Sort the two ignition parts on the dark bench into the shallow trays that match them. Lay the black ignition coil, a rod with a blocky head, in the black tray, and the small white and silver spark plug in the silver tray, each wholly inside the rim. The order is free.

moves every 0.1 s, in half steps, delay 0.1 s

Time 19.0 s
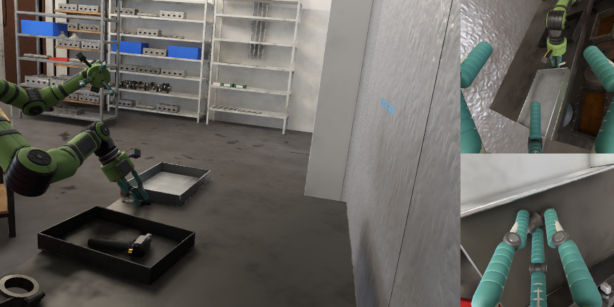C515 R442617540556582508582443511022e396578468 L389542617532512406408526471102e312570652

R501432503498498499500
R504416506
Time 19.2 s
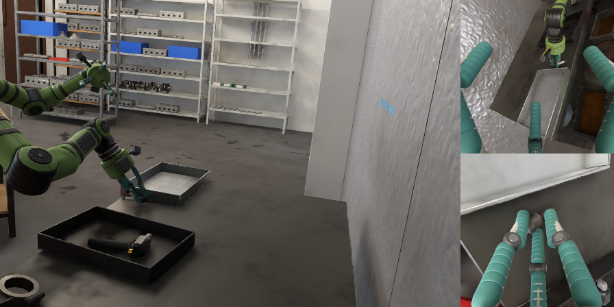C515 R442613541556582508582443511022e397577468 L389542617532512406408526471102e312570652

R506416511
R505430515500500500500
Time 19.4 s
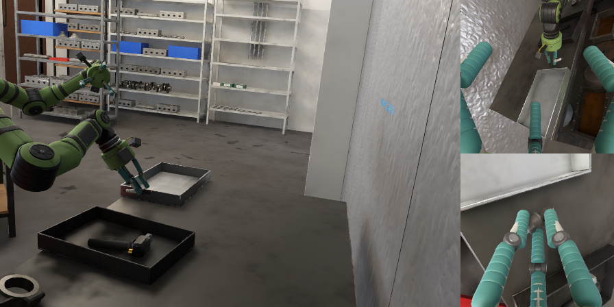C515 R442606541556582508581443512022e398575468 L389542617532512406408526471102e312570652

R504456512
hold
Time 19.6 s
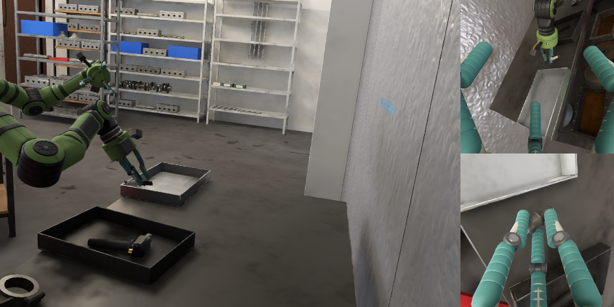C515 R443600542556582508581443512022e400573470 L389542617532512406408526471102e312570652

hold
hold
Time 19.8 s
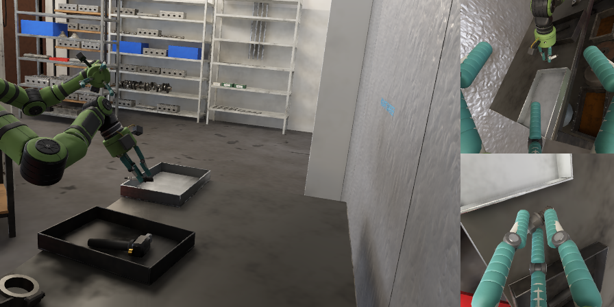C515 R443599543556582508581443512022e401572472 L389542617532512406408526471102e313570652

hold
hold
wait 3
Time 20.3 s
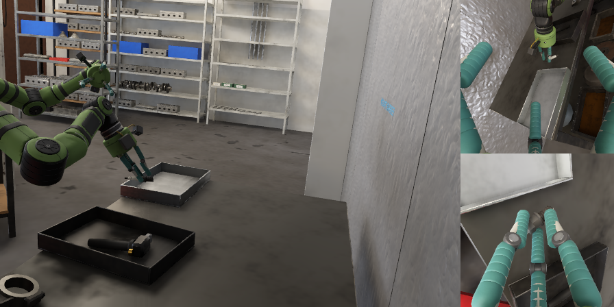C515 R443599543556582508581443512022e401572472 L389542617532512406408526471102e312570652

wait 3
R508492518500498500500
R515486537501494498500e515492530
R528474568501488498500e528482553
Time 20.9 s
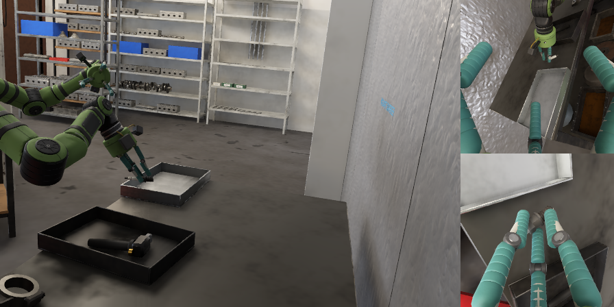C515 R443599543556582508581443512022e401572472 L389542617532512406408526471102e312570652

R536470589501482498500
R546468608502470496500
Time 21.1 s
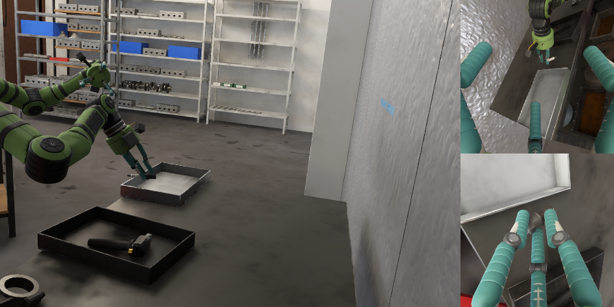C515 R445597547557582510581443514022e403572476 L389542617532512406408526471102e312570652

R548472618502460496500
R548484618502454494500
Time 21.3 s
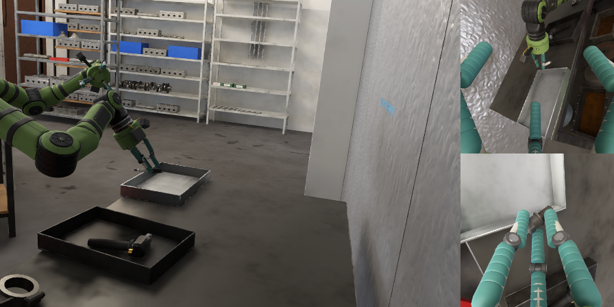C515 R449595556556582513580442519022e406570482 L389542617532512406408526471102e312570652

R546498613502452494500
R541526604502456494500
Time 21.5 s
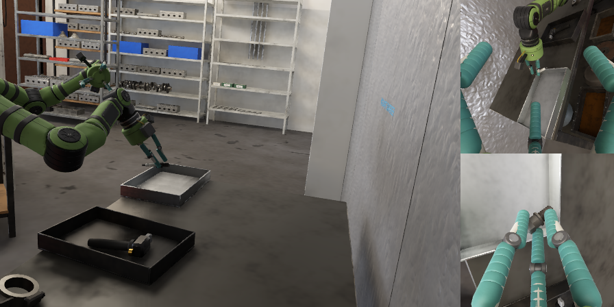C515 R453593566555581520576442529022e408568489 L389542617532512406408526471102e312570652

R537552593504460495500
R528580573504472495500
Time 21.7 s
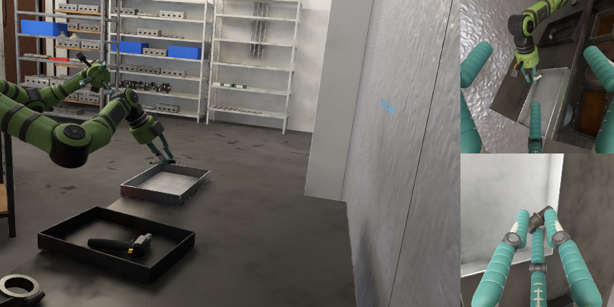C515 R456593574553580528571440538022e409568494 L389542617532512406408526471102e312570652

R521594552503482497500
R512592529501490498500
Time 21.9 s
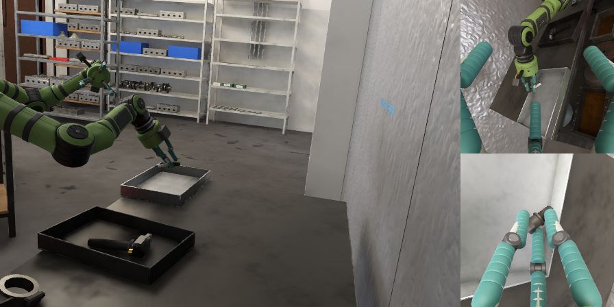C515 R459599582550580534566439544022e408569498 L389542617532512406408526471102e312570652

R506578516
R502560505
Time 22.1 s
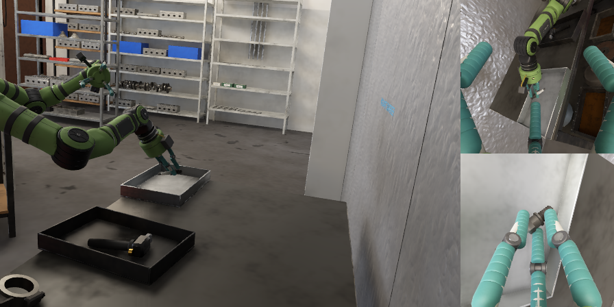C515 R461607585550579536564439546022e407572500 L389542617532512406408526471102e312570652

R499544502
R498526499
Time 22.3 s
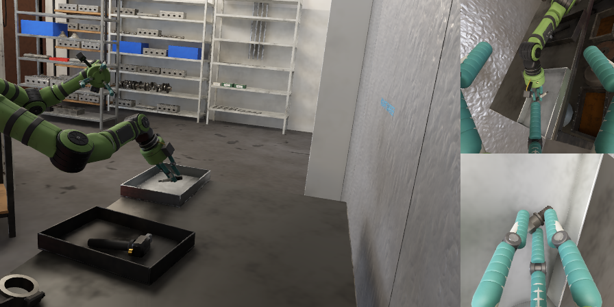C515 R461612586550579536564439547022e406574501 L389542617532512406408526471102e312570652

hold
hold
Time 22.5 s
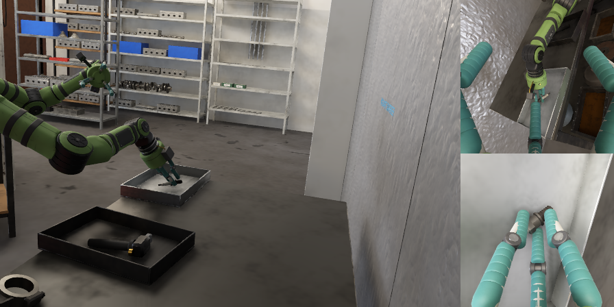C515 R461615586550579536564439547022e405575501 L389542617532512406408526471102e312570652

R501500498
hold
hold
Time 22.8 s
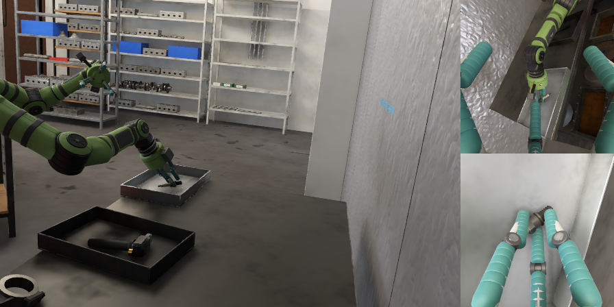C515 R461616586550579536564439547022e405575501 L389542617532512406408526471102e312570652

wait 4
R500498500500500500529
R500496500
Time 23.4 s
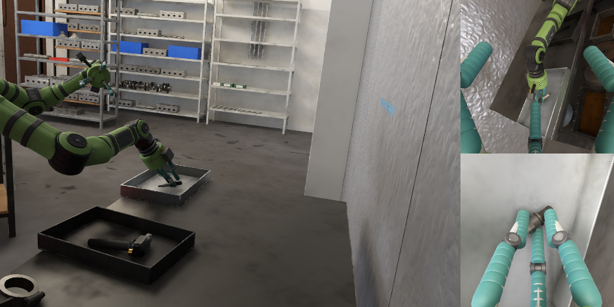C515 R461616586550579536564439547022e405575501 L389542617532512406408526471102e312570652

R500494500
R500490500
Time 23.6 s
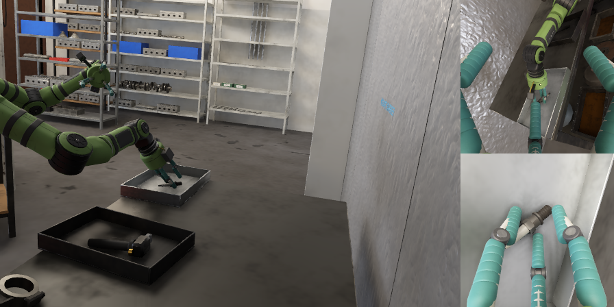C515 R461615586550579536564439547050e405575501 L389542617532512406408526471102e312570652

R496478498
R493464495
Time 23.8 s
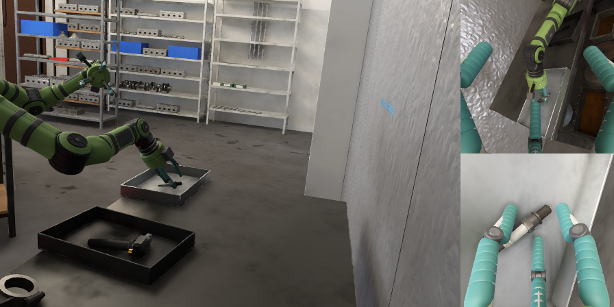C515 R461615586550579536564439547051e405575501 L389542617532512406408526471102e312570652

R488444493
R482428486
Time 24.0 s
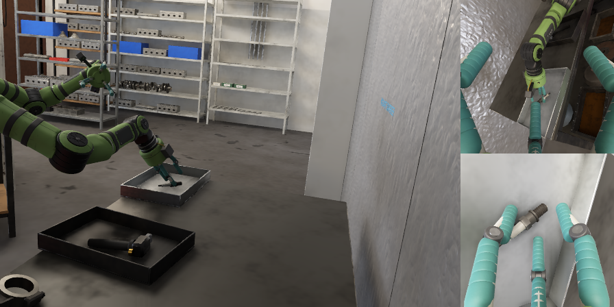C515 R460612585550579536564439547051e406574500 L389542617532512406408526471102e312570652

R475408483
R469396476
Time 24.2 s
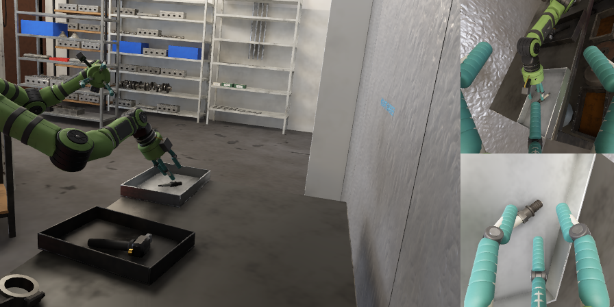C515 R459606584550579536564439547051e407572499 L389542617532512406408526471102e312570652

R461400473e511472479
R460412470
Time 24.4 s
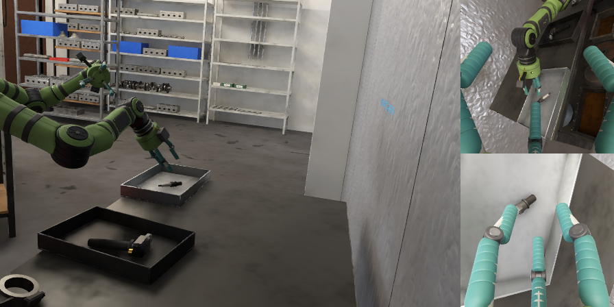C515 R456597582550579536563438547051e408569497 L389542617532512406408526471102e312570652

R463432474
R472450479
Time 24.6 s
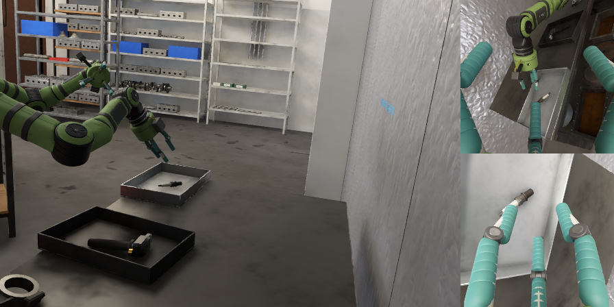C515 R453590580550579536563438547051e409567495 L389542617532512406408526471102e312570652

R481472488
R492488494
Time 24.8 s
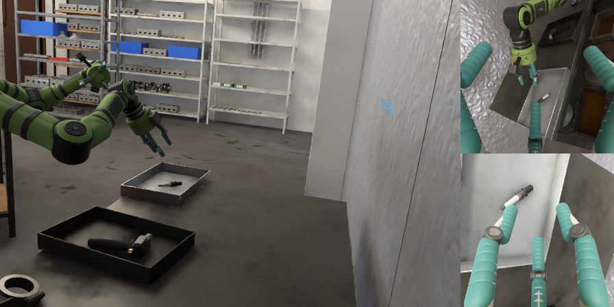C515 R450585578550579536563438547051e409566493 L389542617532512406408526471102e312570652

hold
hold
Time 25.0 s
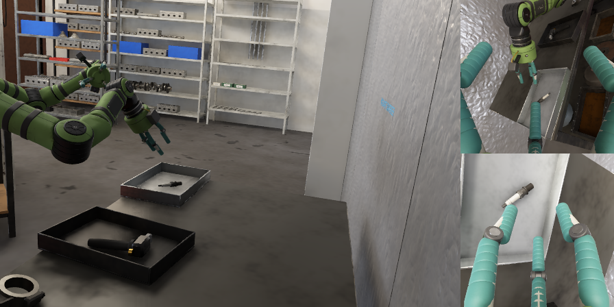C515 R450585578550579536564439547051e410565493 L389542617532512406408526471102e312570652

R500500500
hold
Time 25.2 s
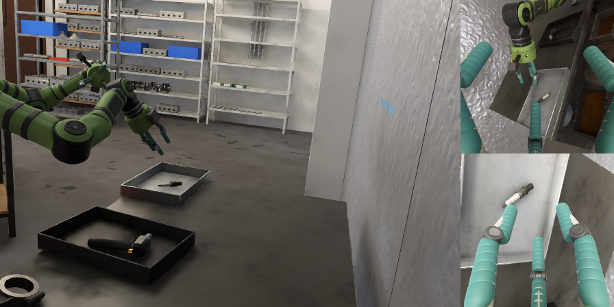C515 R450585578550579536564439547051e410565493 L389542617532512406408526471102e312570652

hold
hold
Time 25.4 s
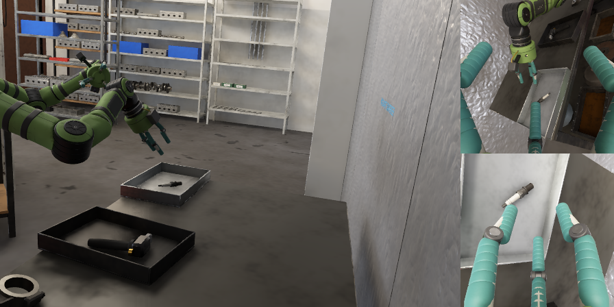C515 R450585578550579536564439547051e410565493 L389542617532512406408526471102e312570652

hold
hold
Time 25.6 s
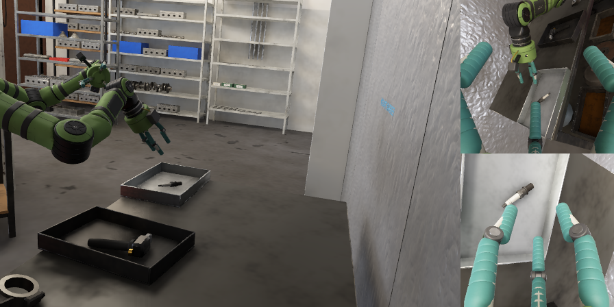C515 R450585578550579536564439547051e410565493 L389542617532512406408526471102e312570652

done
